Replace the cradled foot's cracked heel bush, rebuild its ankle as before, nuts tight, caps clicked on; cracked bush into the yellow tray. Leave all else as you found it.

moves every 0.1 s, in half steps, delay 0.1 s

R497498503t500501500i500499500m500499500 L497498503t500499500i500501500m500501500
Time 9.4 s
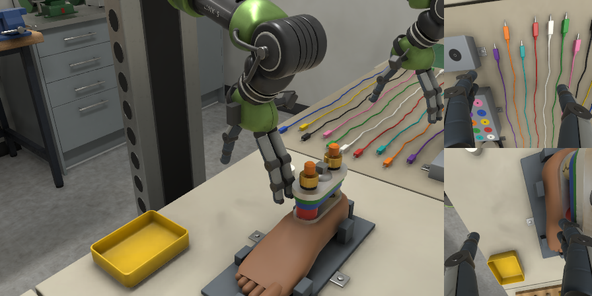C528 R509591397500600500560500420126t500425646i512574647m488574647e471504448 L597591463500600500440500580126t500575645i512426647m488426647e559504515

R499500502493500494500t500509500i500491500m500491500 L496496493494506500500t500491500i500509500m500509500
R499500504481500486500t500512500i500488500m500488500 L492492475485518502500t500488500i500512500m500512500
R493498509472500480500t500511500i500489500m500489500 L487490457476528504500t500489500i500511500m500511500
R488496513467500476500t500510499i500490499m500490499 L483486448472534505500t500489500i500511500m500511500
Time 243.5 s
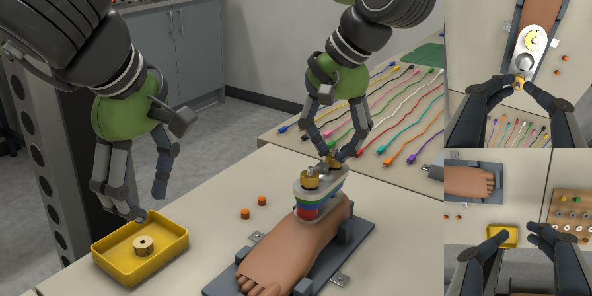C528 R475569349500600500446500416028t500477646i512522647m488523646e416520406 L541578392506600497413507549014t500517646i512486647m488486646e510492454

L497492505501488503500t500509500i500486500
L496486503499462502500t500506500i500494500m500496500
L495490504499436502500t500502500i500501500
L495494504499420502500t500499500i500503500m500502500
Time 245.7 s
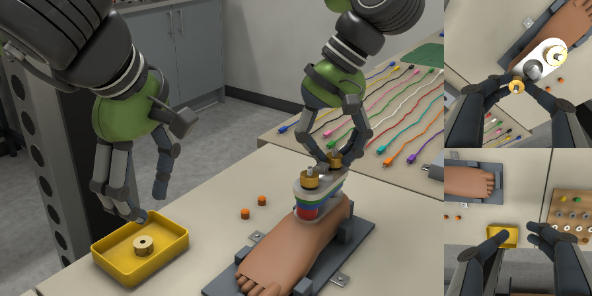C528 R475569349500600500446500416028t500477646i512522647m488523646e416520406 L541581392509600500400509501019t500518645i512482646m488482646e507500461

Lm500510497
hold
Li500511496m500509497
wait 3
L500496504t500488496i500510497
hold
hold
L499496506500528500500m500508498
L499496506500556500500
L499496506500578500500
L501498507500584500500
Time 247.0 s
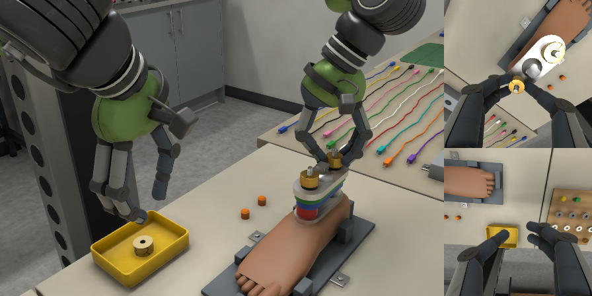C528 R475569349500600500446500416028t500477646i512522647m488523646e416520406 L541581392509600498402509520019t500518645i512482646m488482646e508497459

L501498507500586500500
L501498507500586500500
L501498507500586500500
L501498507500586500500
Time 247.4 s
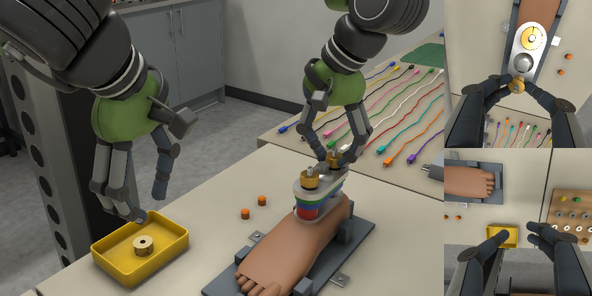C528 R475569349500600500446500416028t500477646i512522647m488523646e416520406 L541581392507600494424509564019t500518645i512482646m488483646e508493453

L501500507500586500500
L501500507500582500500t500491497i500507498m500506498
L502500505500558500500t500497499i500503499m500502499
Lt500501500i500499500m500499500
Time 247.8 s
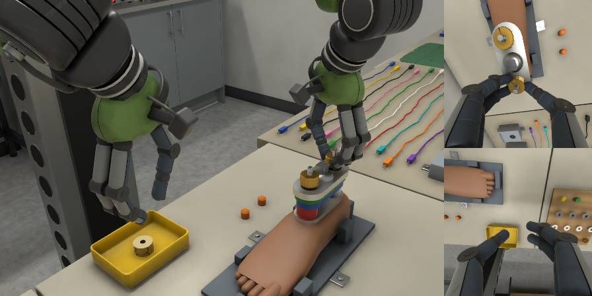C528 R475569349500600500446500416028t500477646i512522647m488523646e416520406 L541581393503600491463509592019t500518645i512482647m488482646e506492452

Lt500502500i500498500m500498500
Lt500503500i500497500m500497500
L498498504m500497500
Lt500502500m500498500
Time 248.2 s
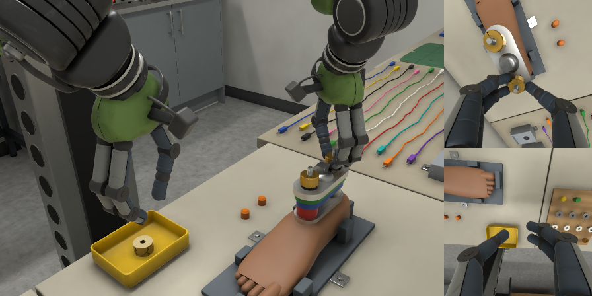C528 R475569349500600500446500416028t500477646i512522647m488523646e416520406 L541581393502600491470509595025t500521645i512479647m488480646e506491451

hold
Lt500501500m500499500
Lt500501500
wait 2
L498482504504500500500t500502500i500498500m500499500
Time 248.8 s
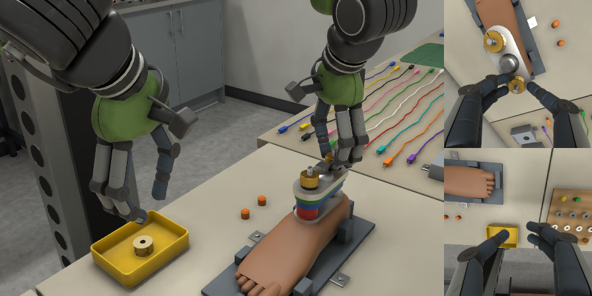C528 R475569349500600500446500416028t500477646i512522647m488523646e416520406 L541581393502600491470509595028t500523645i512478647m488478646e506492451

L498468504508496502500
L498468504508466502500i500499500
L498480504505432503500m500499500
L497494505502406501500
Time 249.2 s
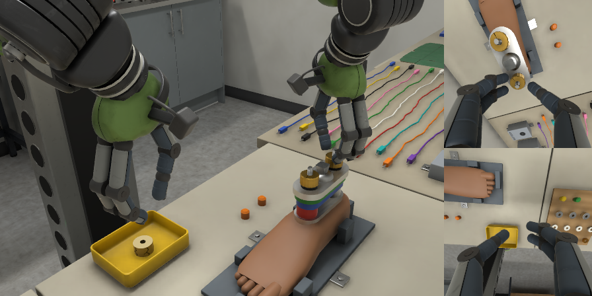C528 R475569349500600500446500416028t500477646i512522647m488523646e416520406 L541577392502600496456505589031t500525645i512477647m488477646e508489450

L496496503499396502500
L497498505499392502500
L498496504499392502500
L497498505499392502500
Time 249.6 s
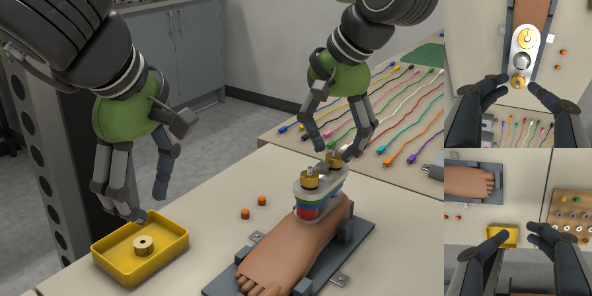C528 R475569349500600500446500416028t500477646i512522647m488523646e416520406 L541577392504600497412505547031t500525645i512477647m488477646e509493455

L496498503500398500500
L496506503499428497500
L496512503499462493500
L498516504
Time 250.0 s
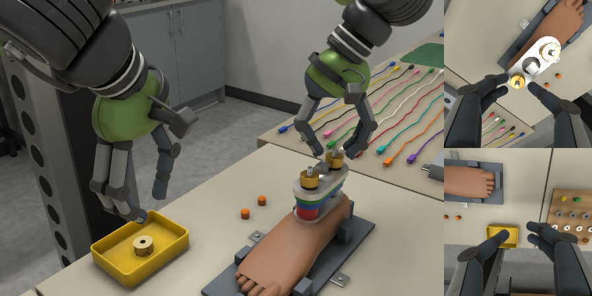C528 R475569349500600500446500416028t500477646i512522647m488523646e416520406 L541578392506600500400506503031t500525645i512477647m488477646e507500461

L498514504
L499508502
L498506504
hold
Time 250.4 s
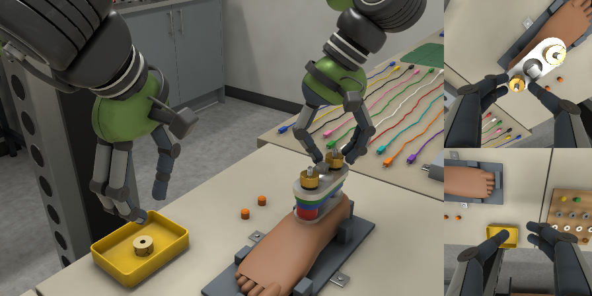C528 R475569349500600500446500416028t500477646i512522647m488523646e416520406 L541580392508600500400508502031t500525645i512477647m488477646e507500462

hold
hold
Lt500496500i500505500m500504500
hold
Lt500496500i500505500m500504500
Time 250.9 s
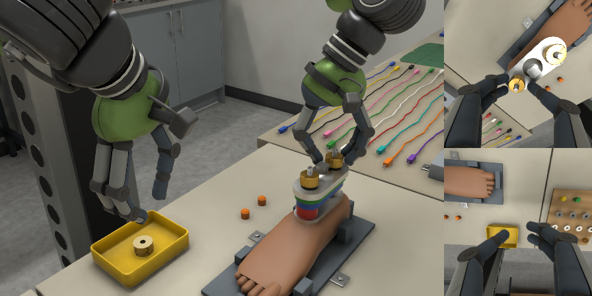C528 R475569349500600500446500416028t500477646i512522647m488523646e416520406 L541581392508600500400508502026t500522645i512479647m488479646e507500462

Li500501500m500501500
Lt500495498i500505498m500503499
Lt500487495i500511496m500509497
Lt500484494i500514495m500512496
Lt500489496i500511496m500509497
Lt500487495i500513496m500510497
hold
Lt500486494i500515495m500511496
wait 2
L498496504500520500500
L500498504500542500500
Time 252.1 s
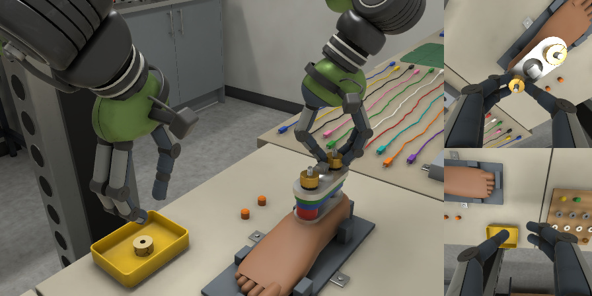C528 R475569349500600500446500416028t500477646i512522647m488523646e416520406 L541581392508600500400508502018t500518644i512482646m488483645e507500461

L500498504500560500500t500487495i500514495
L500498504500566500500t500485494i500516494m500512496
L500498504500568500500t500482492i500517493m500514495
L500500504500568500500t500480491i500519492m500515494
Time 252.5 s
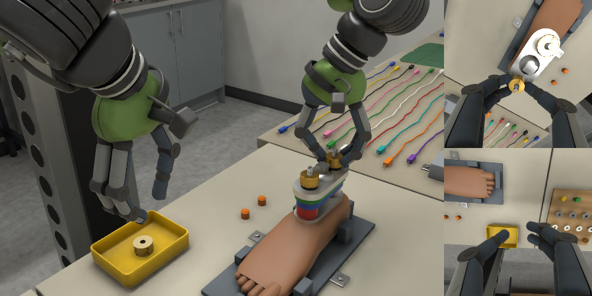C528 R475569349500600500446500416028t500477646i512522647m488523646e416520406 L541581392507600497406508534018t500518644i512482646m488484645e508495457

L498500504500568500500
L498500504500564500500t500485494i500514495m500511496
L498500504500546500500t500495498i500505499m500504499
Lt500501500i500499500m500499500
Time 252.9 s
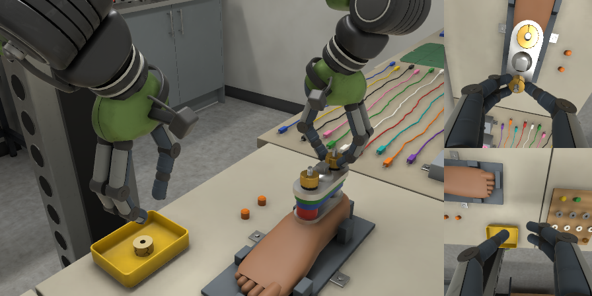C528 R475569349500600500446500416028t500477646i512522647m488523646e416520406 L541581392506600494426508566018t500518644i512482646m488484645e509491452

Lt500502500i500498500m500498500
Li500498500m500498500
Lt500501500m500499500
Lm500499500
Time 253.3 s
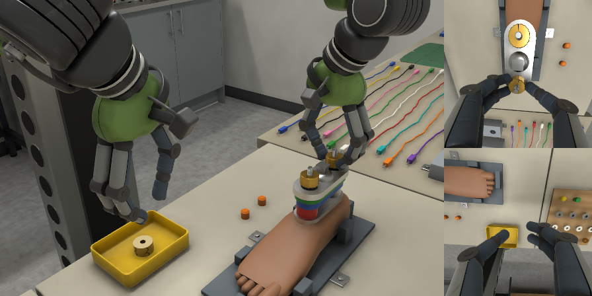C528 R475569349500600500446500416028t500477646i512522647m488523646e416520406 L541581392505600494430508571024t500521644i512480646m488481646e509491452

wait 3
L500480504504500502500
L500466504504508505500
L500466504504538505500t500499500
L500480504504574502500
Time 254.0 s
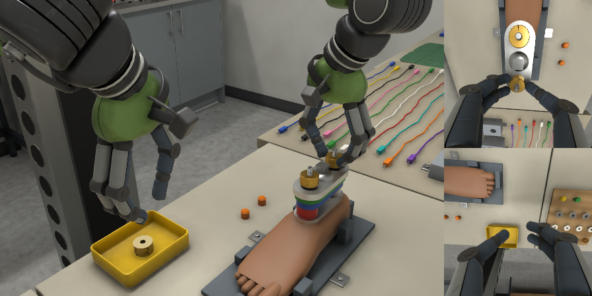C528 R475569349500600500446500416028t500477646i512522647m488523646e416520406 L541578392504600495432506573024t500521644i512480646m488480646e509490451

L499492506502600501500t500501501i500498500m500499501
L500494504500612500500t500502501m500498501
L499496506500616500500t500503501m500498501
L500496504501616498500m500498500
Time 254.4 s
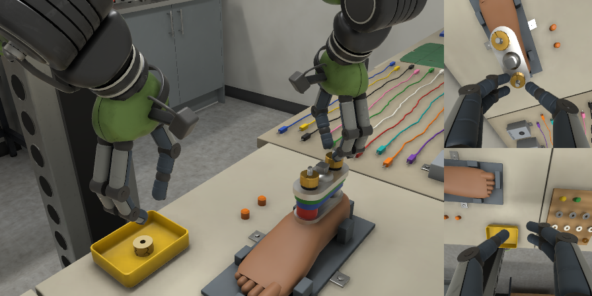C528 R475569349500600500446500416028t500477646i512522647m488523646e416520406 L541577392500600495481505598026t500521645i512478647m488479646e505491451

L499498506501616498500
L500498504501616498500m500499500
L500498504501616498500
L500496504501610498500
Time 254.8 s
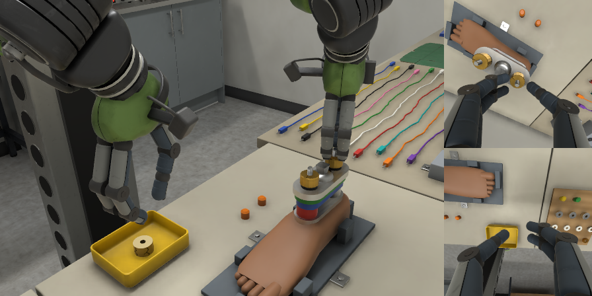C528 R475569349500600500446500416028t500477646i512522647m488523646e416520406 L541577392497600495547505588028t500523645i512478647m488478646e498501457

L500482504501578498500
L496470507500542500500t500498500i500502500m500502500
L473468522t500495499i500505499m500504499
L448480541t500498500i500502500m500502500
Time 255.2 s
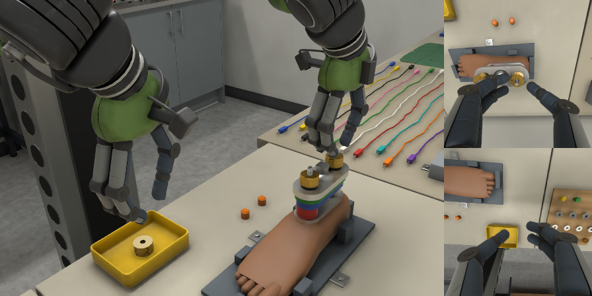C528 R475569349500600500446500416028t500477646i512522647m488523646e416520406 L541574393496600497579505561027t500522645i512478646m488478646e494507463

L421500563t500493498i500506499m500505499
L407518572t500501501i500499501m500500501
L404546574501500498500
L412568567
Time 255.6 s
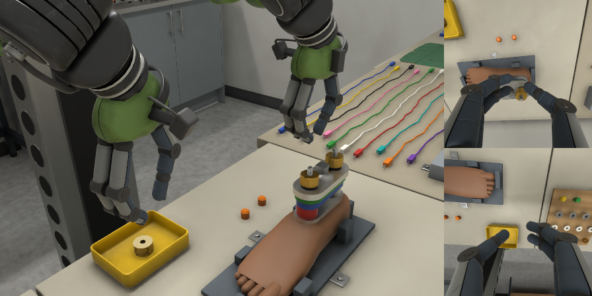C528 R475569349500600500446500416028t500477646i512522647m488523646e416520406 L529574402496600497580505560020t500518645i512482646m488481646e485516476

L429588556i500499500m500499500
L448596541
L466594527
L480582517
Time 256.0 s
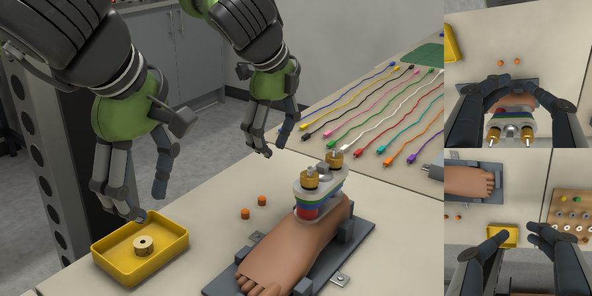C528 R475569349500600500446500416028t500477646i512522647m488523646e416520406 L517589411497600498580504560023t500521646i512480647m488480647e480520484

L488562510
L495544506
L498524504
hold
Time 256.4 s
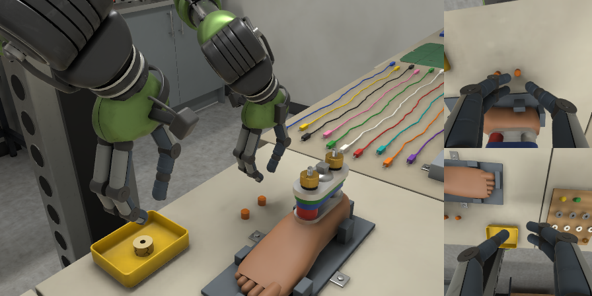C528 R475569349500600500446500416028t500477646i512522647m488523646e416520406 L515599412497600498580504560023t500521646i512480647m488480647e480519483

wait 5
L499500502
hold
hold
hold
L499524502
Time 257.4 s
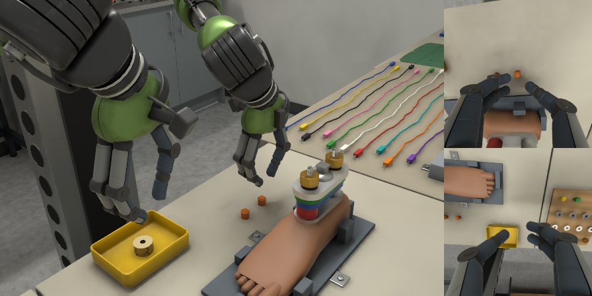C528 R475569349500600500446500416028t500477646i512522647m488523646e416520406 L515600412497600497580504560023t500521646i512480647m488480647e480519483

L500548500
L500558500
L502552501
L502538501
